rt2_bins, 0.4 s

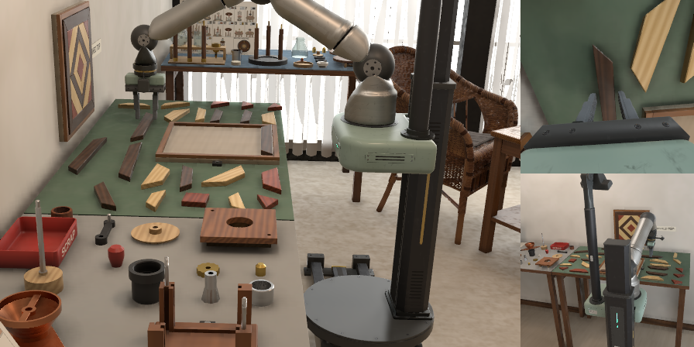R 688 -44 28, 0 0 -100, -100 0 0, 40. Base. Camera 376 2004 569, -1 -94 -33, -100 0 3

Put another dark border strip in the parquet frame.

0 128 128 124 128 128 128 163 128 128 128
